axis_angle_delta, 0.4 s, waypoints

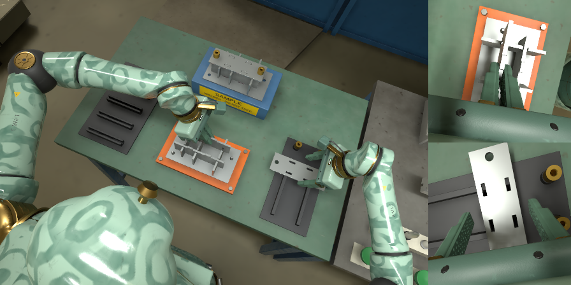R 523 -296 54, 0 42 -91, 100 -1 0, 76. L 478 -4 112, 0 -44 -90, -100 1 -1, 5. Base. Camera 176 -101 859, 37 10 -92, 38 -92 5

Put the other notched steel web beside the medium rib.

right position: 0.0 0.0 0.0; rotation: -0.80 -0.57 -0.21 0.1
left position: 0.0 0.0 -2.2; rotation: 0.54 -0.81 0.21 0.1; gripper: 0.0
